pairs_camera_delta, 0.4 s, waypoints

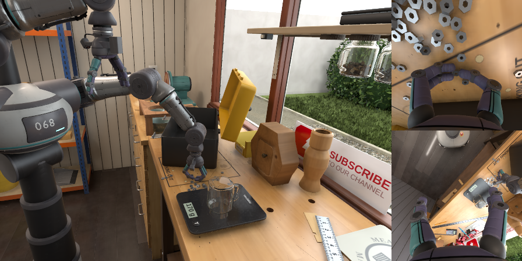R -186 -96 511, -3 93 37, 46 -31 83, 83, tips 0 -50 96, 8 49 97, -8 49 97. L -4 171 828, -3 93 37, -97 -12 22, 5, tips 0 8 84, 8 -7 84, -8 -8 85. Camera 462, 3 -93 -37

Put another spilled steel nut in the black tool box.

R: position x=+0 y=+0 z=+0 | L: position x=-1 y=-39 z=-8 rotation rx=+0.0 ry=-0.5 rz=-0.2 grip=-2 thumb thumb_x=+0 thumb_y=-2 thumb_z=-1 index index_x=+0 index_y=+1 index_z=+0 middle middle_x=+0 middle_y=+1 middle_z=-1
